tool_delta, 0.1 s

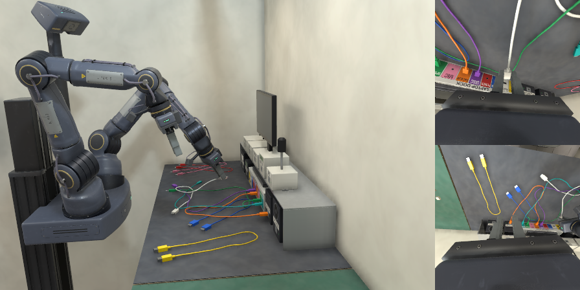R -131 246 1055, 30 95 8, -28 0 96, 20. L 1 445 1425, 44 87 24, -47 0 88, 15. Base. Camera 521, -1 22 98, 100 4 0

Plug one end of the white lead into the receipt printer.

R500500500 L467536491503500504485 B500500500
